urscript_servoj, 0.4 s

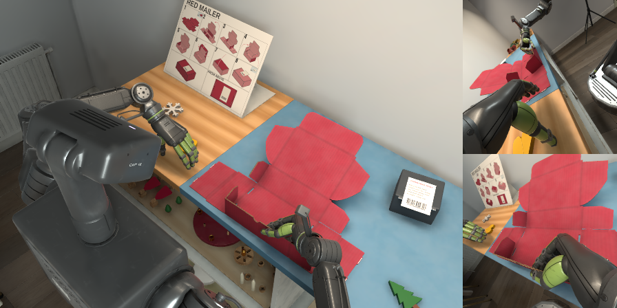R joints 31 47 -45 109 78 -47 53, 431 -64 909, -30 79 -53, 95 18 -27, 0, tips 16 25 124, 20 37 120, 4 41 122, -12 44 120, -27 49 109. L joints 52 68 -61 86 123 -71 -82, 437 315 902, 2 -16 -99, -8 98 -16, 96, tips 15 12 123, 21 -106 124, 4 -106 125, -13 -107 122, -27 -101 104. Torso joints 437. Base. Camera -141 -454 1893, 51 47 -72, 68 -74 0
servoj([0.5376, 0.8181, -0.7887, 1.9057, 1.3635, -0.8174, 0.9172]) # right
rq_move(255) # right
set_thumb([0.016, 0.025, 0.124]) # right
set_index([0.020, 0.037, 0.120]) # right
set_middle([0.004, 0.041, 0.122]) # right
set_ring([-0.012, 0.044, 0.120]) # right
set_little([-0.027, 0.049, 0.109]) # right
servoj([0.9159, 1.1814, -1.0635, 1.4936, 2.1492, -1.2319, -1.4241]) # left
rq_move(0) # left
set_thumb([0.015, 0.012, 0.123]) # left
set_index([0.021, -0.106, 0.124]) # left
set_middle([0.004, -0.106, 0.125]) # left
set_ring([-0.013, -0.107, 0.122]) # left
set_little([-0.027, -0.101, 0.104]) # left
set_torso([0.437])
set_base([0.000, 0.000, 0.0000])

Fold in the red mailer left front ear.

servoj([0.4311, 0.8377, -0.6716, 1.8537, 1.7046, -0.7462, 0.6575]) # right
set_thumb([0.013, 0.047, 0.117]) # right
set_index([0.018, 0.022, 0.110]) # right
set_middle([0.006, 0.038, 0.120]) # right
set_ring([-0.012, 0.044, 0.119]) # right
servoj([0.9154, 1.1830, -1.0633, 1.4946, 2.1495, -1.2312, -1.4241]) # left
set_thumb([0.015, 0.012, 0.122]) # left
set_middle([0.004, -0.106, 0.126]) # left
set_little([-0.028, -0.104, 0.102]) # left
set_base([0.000, 0.000, 0.0003])
